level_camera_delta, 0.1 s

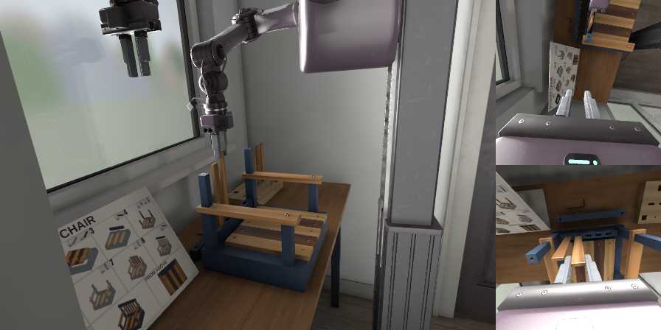R -98 213 863, 0 100 0, 42 0 91, 25. L -226 -31 640, 0 100 1, 93 0 -36, 22. Base. Camera 546, -2 29 96, 100 7 0

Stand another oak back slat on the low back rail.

R501501500500500500475 L500500500 B500500500
